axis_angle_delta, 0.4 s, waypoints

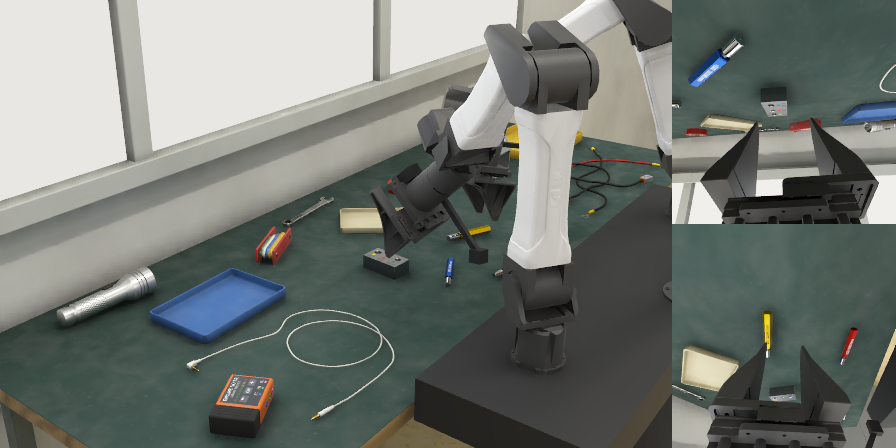R 358 -107 58, 7 25 -97, -91 40 3, 45. L 386 132 69, 70 -4 -71, 4 100 -1, 69. Camera -306 1168 649, 58 -71 -40, -78 -63 -1

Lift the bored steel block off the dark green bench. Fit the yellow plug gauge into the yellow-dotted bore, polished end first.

right position: 3.2 1.6 -2.8; rotation: -0.19 -0.95 0.25 1.7; gripper: 4.1
left position: 3.3 -1.8 -2.6; rotation: 0.20 -0.70 -0.68 3.3; gripper: 6.5
